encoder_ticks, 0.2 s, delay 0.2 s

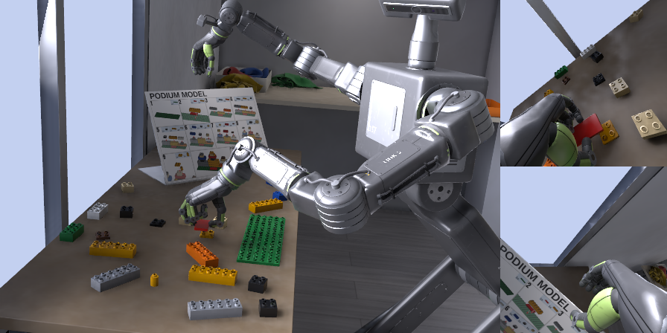R joints 118 83 -90 74 57 -92 42, 411 -681 1064, -1 -1 -100, 50 -86 0, 42, tips 15 19 124, 21 75 125, 4 75 125, -12 76 121, -28 78 109. L joints 60 13 -75 92 30 -75 58, 515 -49 772, 1 -1 -100, -95 30 -1, 16, tips 17 -25 107, 18 -67 108, 6 -44 64, -10 -41 57, -22 -41 51. Torso joints 337. Base. Camera 763 1215 1293, -26 -93 -27, -97 25 6
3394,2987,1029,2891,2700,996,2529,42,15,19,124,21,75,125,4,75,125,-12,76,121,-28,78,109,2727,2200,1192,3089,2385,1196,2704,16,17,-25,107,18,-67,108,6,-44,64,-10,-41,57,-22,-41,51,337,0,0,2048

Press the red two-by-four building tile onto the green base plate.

3394,2986,1029,2890,2700,997,2529,42,15,19,124,21,75,125,4,75,125,-12,76,121,-28,79,109,2672,2249,1164,3306,2335,1084,2781,1,18,-35,103,19,-56,103,6,-45,63,-10,-43,56,-21,-41,51,337,0,0,2048
